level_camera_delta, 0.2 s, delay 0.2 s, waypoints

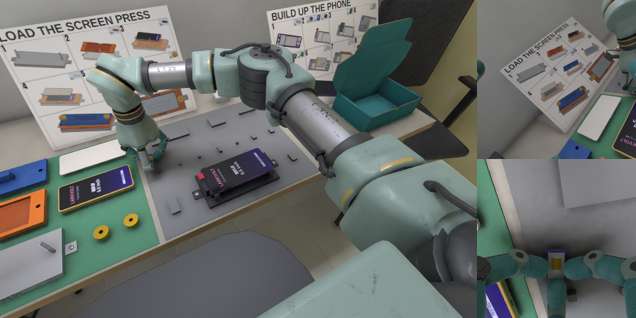R -230 474 401, 0 100 0, 98 0 -22, 14, tips 0 -17 133, 13 9 132, -11 6 131. L -462 237 223, 25 6 97, 97 1 -25, 142, tips 0 82 147, 71 -41 147, -71 -41 147. Base. Head -27 49. Camera 1284, 0 76 65, 100 0 0

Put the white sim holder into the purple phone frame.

R499495500500537500486t500504497i495496496m503498497 L500500501500500500500 B500500500 E502498
